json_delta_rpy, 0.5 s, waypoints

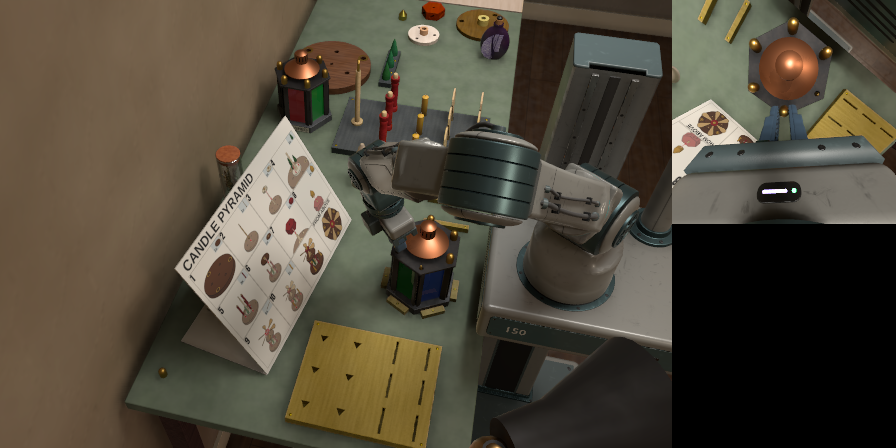R 37 -297 168, -17 19 -97, 75 66 0, 13. Base. Camera 838 -208 1145, -63 -16 -76, -24 97 0

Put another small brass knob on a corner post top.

{"arm": {"position": {"x": 0.1, "y": 0.7, "z": -12.3}, "grip": 0.00}, "base": {"forward": -0.2, "left": 0.0, "turn_left": 0.0}}
